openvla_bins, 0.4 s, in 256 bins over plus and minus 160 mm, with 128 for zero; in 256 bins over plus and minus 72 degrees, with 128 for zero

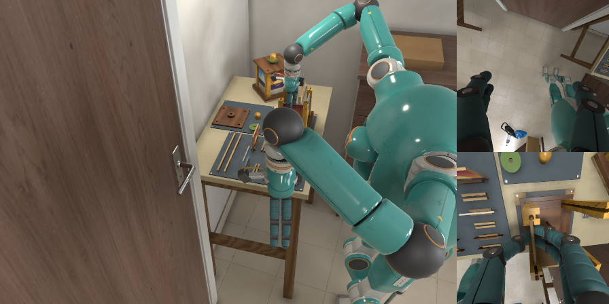R 249 -192 1678, 6 69 72, 32 -70 64, 1, tips 0 -10 145, 12 8 147, -12 9 147. L 108 131 892, 5 74 67, 7 -67 74, 126, tips 0 75 145, 12 -74 147, -12 -74 147. Base. Camera 1111, -5 -75 -66

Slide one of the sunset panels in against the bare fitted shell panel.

128 128 128 128 128 128 26 128 122 128 128 134 128 128 134 128 128 128 128 128 128 128 255 128 128 128 128 128 128 128 128 128 128 128 128
